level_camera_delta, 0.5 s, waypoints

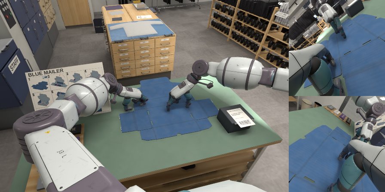R 165 694 736, -1 100 0, -98 -1 -21, 61, tips 21 1 153, 21 112 154, 9 54 93. L -72 714 764, 8 99 10, -93 11 -36, 26, tips 24 -26 132, 25 -90 135, 8 -54 93. Base. Camera 1535, -2 64 77, 100 3 0

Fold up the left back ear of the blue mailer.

R502517501500500499499t501504501i500504501m500500500 L514501518500500499501t502501501i499499500m500500500 B500500500
